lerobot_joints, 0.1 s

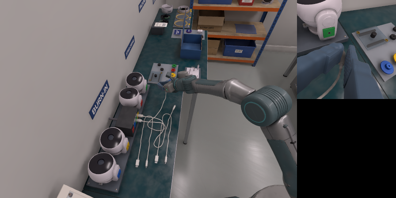R joints 37 45 78 87 11 90, 746 -470 100, 77 -33 -55, -43 -90 -7, 7. Torso joints 27. Base. Camera 463 275 866, 30 -59 -75, -92 -39 -6
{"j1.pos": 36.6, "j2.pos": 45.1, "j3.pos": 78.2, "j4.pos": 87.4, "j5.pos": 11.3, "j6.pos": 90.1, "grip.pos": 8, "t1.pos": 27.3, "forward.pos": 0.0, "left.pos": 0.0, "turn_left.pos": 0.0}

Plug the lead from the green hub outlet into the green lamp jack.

{"j1.pos": 40.8, "j2.pos": 50.5, "j3.pos": 71.4, "j4.pos": 89.5, "j5.pos": 28.8, "j6.pos": 79.1, "grip.pos": 0, "t1.pos": 27.2, "forward.pos": 0.0, "left.pos": 0.0, "turn_left.pos": 0.0}
